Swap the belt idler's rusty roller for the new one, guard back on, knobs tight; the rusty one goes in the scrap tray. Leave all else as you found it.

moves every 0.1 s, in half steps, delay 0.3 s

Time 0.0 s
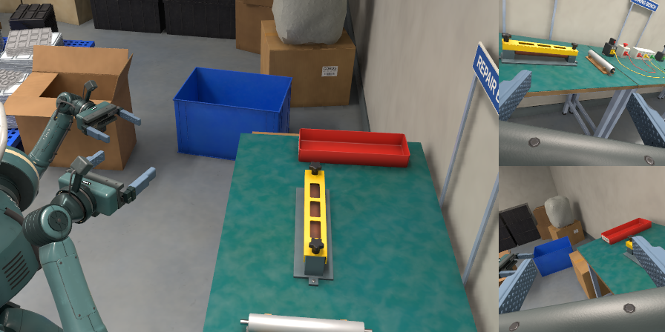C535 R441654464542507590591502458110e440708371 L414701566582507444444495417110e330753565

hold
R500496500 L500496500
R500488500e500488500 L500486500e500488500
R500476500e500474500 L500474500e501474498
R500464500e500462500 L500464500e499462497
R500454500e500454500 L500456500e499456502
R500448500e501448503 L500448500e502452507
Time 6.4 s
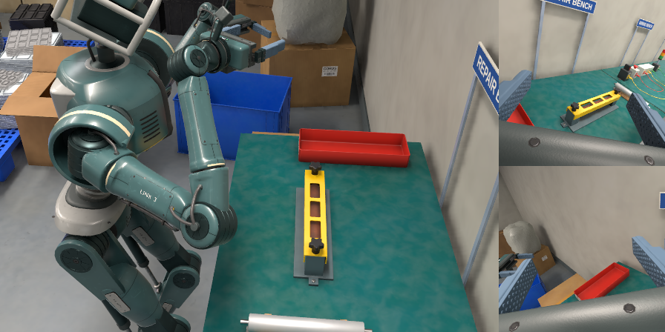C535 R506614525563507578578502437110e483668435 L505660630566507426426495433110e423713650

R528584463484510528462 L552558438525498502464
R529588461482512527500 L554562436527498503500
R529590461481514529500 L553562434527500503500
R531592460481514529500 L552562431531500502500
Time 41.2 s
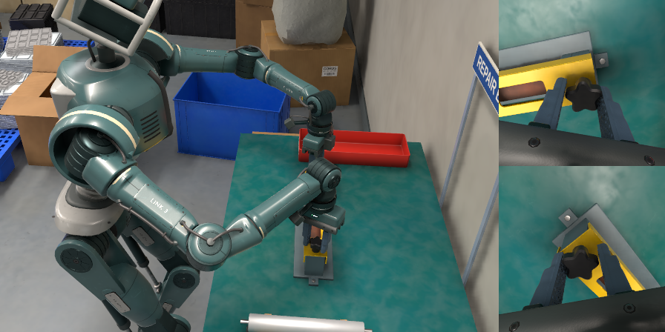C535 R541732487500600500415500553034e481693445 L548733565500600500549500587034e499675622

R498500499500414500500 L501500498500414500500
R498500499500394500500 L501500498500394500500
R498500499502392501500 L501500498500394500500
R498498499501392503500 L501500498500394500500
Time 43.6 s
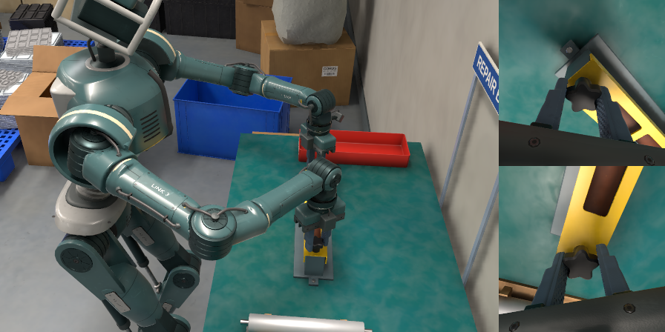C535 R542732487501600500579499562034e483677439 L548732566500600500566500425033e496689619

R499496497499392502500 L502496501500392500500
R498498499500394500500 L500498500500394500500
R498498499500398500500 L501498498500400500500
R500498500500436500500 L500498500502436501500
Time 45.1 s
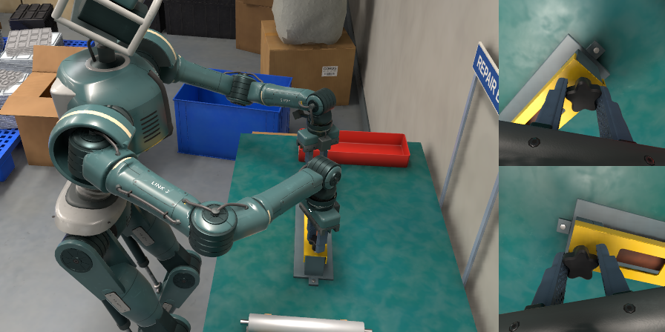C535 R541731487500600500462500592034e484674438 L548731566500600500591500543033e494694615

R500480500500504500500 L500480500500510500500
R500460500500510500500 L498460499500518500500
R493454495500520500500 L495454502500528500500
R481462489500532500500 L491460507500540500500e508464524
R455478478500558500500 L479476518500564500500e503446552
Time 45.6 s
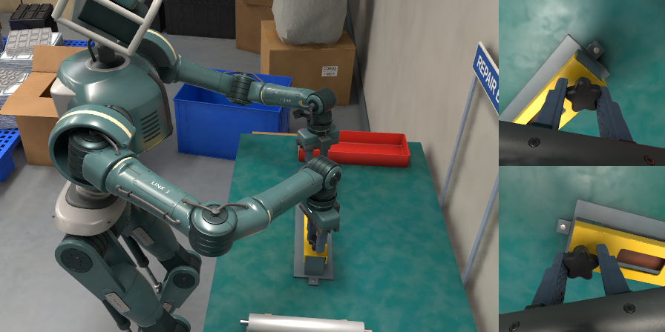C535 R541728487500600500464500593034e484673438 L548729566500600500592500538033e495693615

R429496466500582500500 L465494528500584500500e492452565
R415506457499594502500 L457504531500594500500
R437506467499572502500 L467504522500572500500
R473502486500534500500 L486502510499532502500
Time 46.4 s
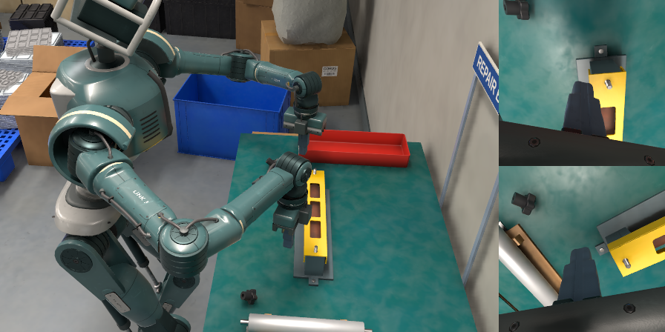C535 R524722478501600500538500593000e472672424 L539722572500600500592500460000e493683630

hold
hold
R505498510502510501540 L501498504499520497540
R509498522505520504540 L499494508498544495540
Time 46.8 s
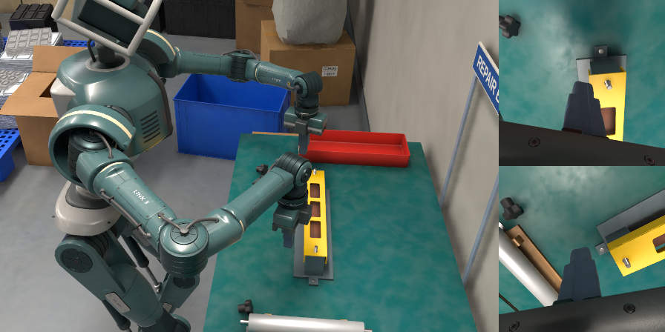C535 R524722478500600500538500593000e472672424 L539722572500600500592500460000e493683630

R514498533507526505540 L500492513496560492540
R516498538507530505540 L502492513497568490540
R518496540507532505540 L502492513497572490540
R519496541509534505540 L502492513498574489540
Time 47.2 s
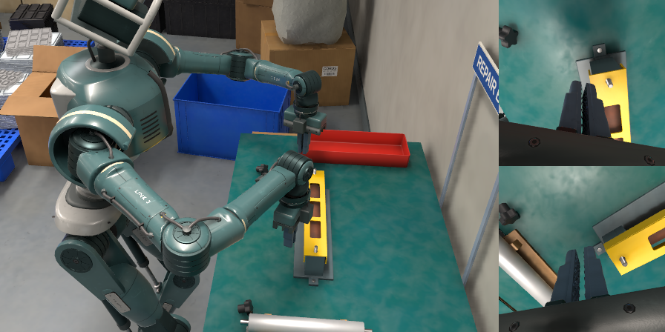C535 R525722481499600502547499588016e475673427 L539722573502600498581497441013e492681633

R519498541509534503540 L500492513498576489540
R518500540509534503537 L499492515500576489500
R518500540509534505500 L501492515500574489500
R519500541509534505500 L501492515500574487500
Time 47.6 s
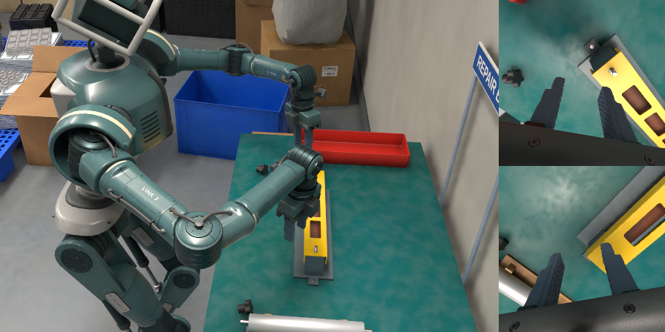C535 R530721490496600509567496574052e479674432 L539720576508599493538491408049e489680638

R519500541509532505500 L500490513501574485500
R518500538507532505500 L500490513501574485500
R518502538507534505500 L500492513501572485500
R521502542509534503500 L499492515502574484500
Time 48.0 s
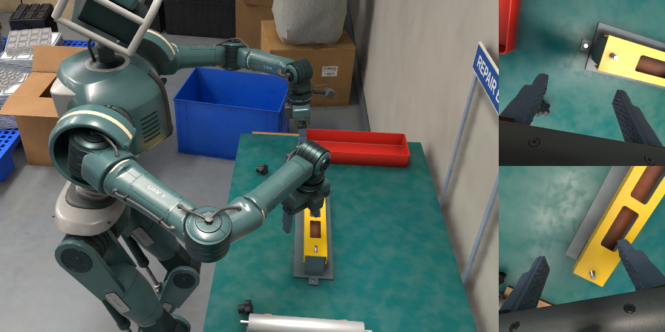C535 R534721499496599517584494554085e483676438 L539718580512599487482490402075e485678644

R521504542509532503500 L499492515504572482500
R520504539507534505500 L500490513504572482500
R520504539509534505500 L500490513502572482500
R520504539509532503500 L499492515503572480500
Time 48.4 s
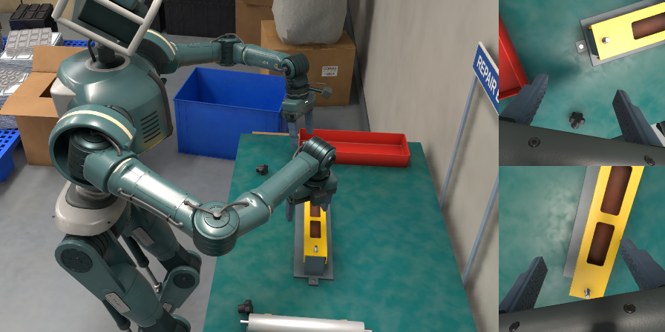C535 R538722508497597524595495531085e486678443 L539716582515597481432496427075e481676648

R518506538508530503500 L500492513503570480500
R516504533507528505500 L500492511502564482500
R513504524505522504500 L501494509503550486500
R509502518504516501500 L499496508501534490500
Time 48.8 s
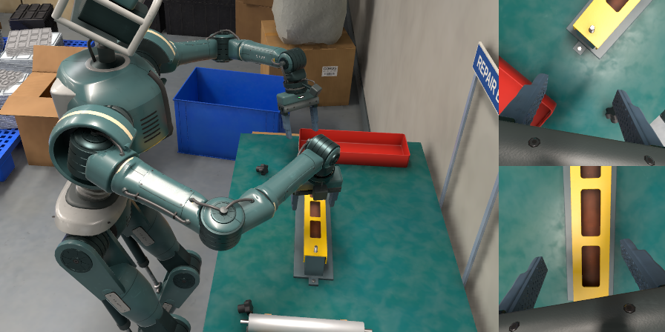C535 R542723517500595530600498506085e488679449 L539714585517595475404510472075e477675652

R506500508 L499498504500518494500
R501500503
hold
hold
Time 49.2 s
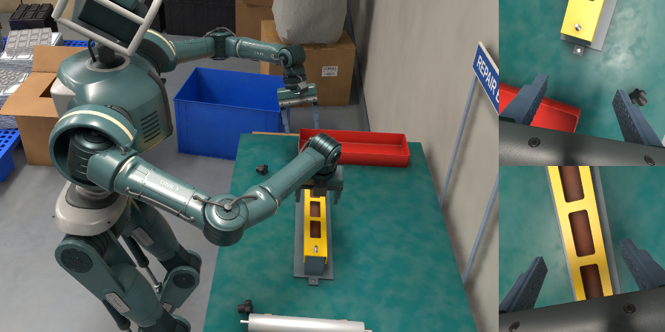C535 R545723522503594533600500491085e489680451 L539713587517594470402520505075e475675654

R501524509
R500548517
R501558522
R502556520
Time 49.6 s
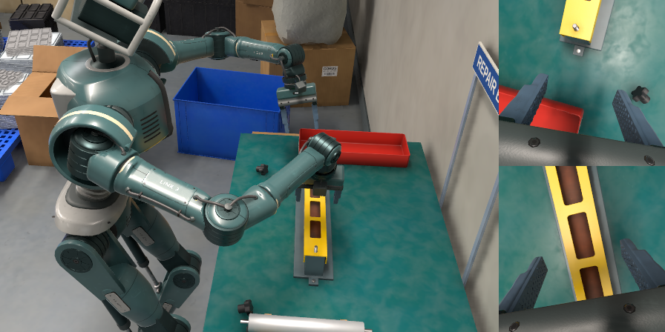C535 R545725522503594533600500491085e489681452 L539713587517594470402520506075e475675654

R500548517
R502540513
R502522507
hold
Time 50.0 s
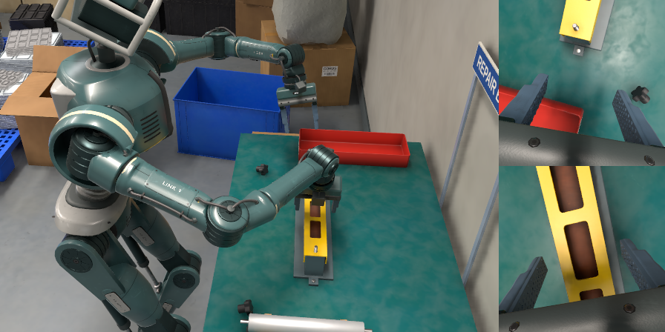C535 R545737527503594533600500491085e489686456 L539713587517594470402520506075e475675654

R500500500
R500500500500500500460
R500500500500500500460
R500500500500500500460
R500500500500500500460
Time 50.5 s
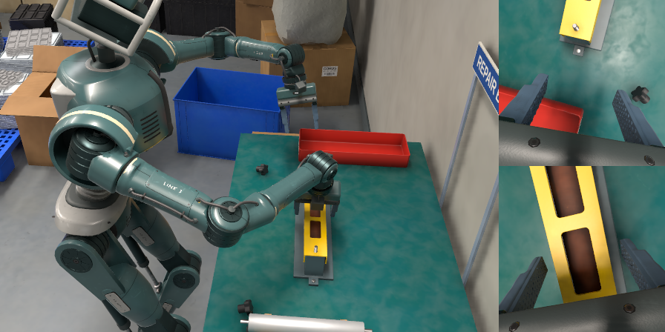C535 R545740528503594533600500491084e489687458 L539713587517594470402520506075e475675654

R500500500500500500460
R500500500500500500460
R500500500500500500490
R500500500500500500490
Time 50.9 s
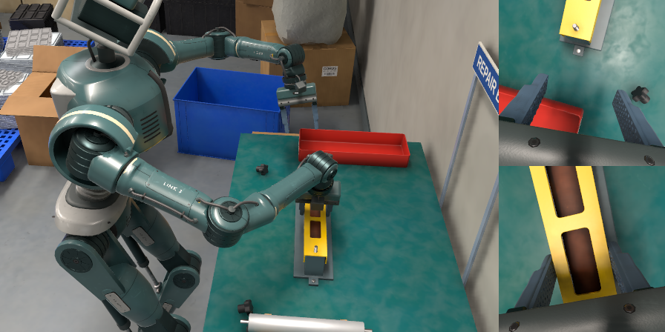C535 R545740528503594533600500491056e489687458 L539713587517594470402520506075e475675654

R500500500500500500490
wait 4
R500482500
R500462500
R500438500
R491430501
R463440504
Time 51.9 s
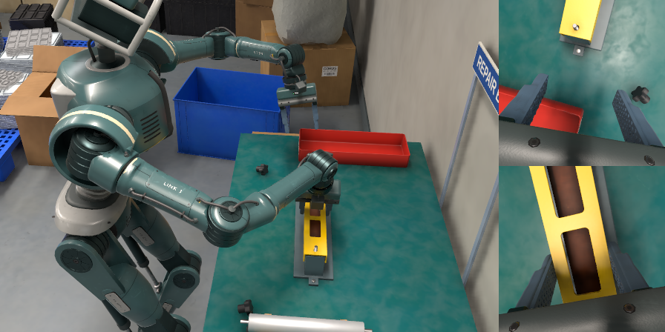C535 R545736528503594533600500491056e489686457 L539713587517594470402520506075e475675654

R427458508
R404482508
R399506509
R413540507
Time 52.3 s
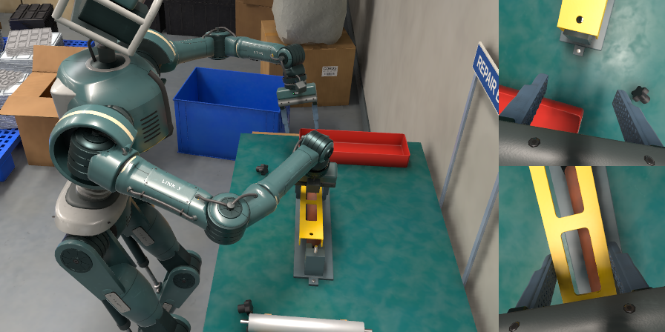C535 R537724528504594533600499491056e489681451 L539713587517594470402520506075e475675654

R432570506
R463588504
R485594501
R496582501
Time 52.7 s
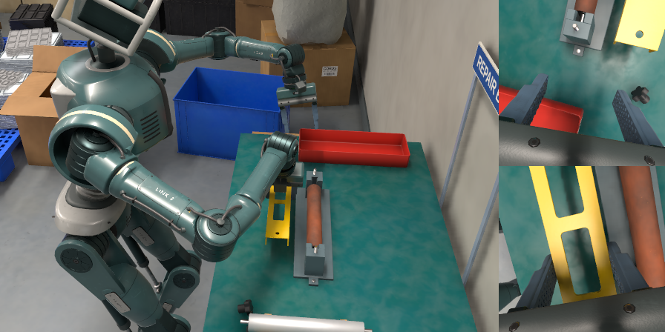C535 R518732530503594533600500491056e483687445 L539713587517594470402520506075e475675654

R500558500
R500540500
R500528500
R500516500
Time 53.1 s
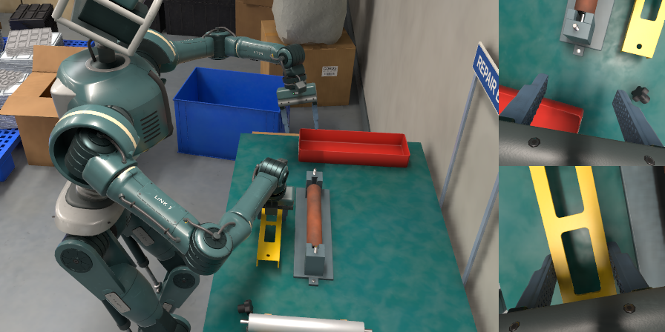C535 R517749530503594533600500491056e480695445 L539713587517594470402520506075e475675654

hold
hold
R500502500500500500522
hold
